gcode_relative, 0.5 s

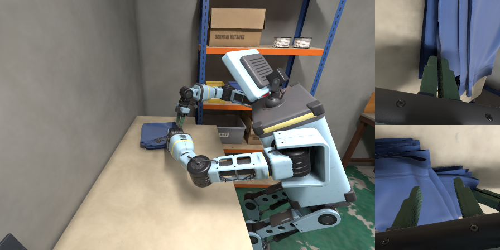R 648 -191 135, 18 16 -97, -66 75 0, 47. L 683 -61 49, 47 -56 -68, 22 -67 71, 4. Base. Camera 295 856 676, 24 -86 -45, -96 -28 1

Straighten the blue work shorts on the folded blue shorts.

T2 G91 G1 X-4.7 Y-3.6 Z0.2 A0.0 B0.0 C0.0 S6.4
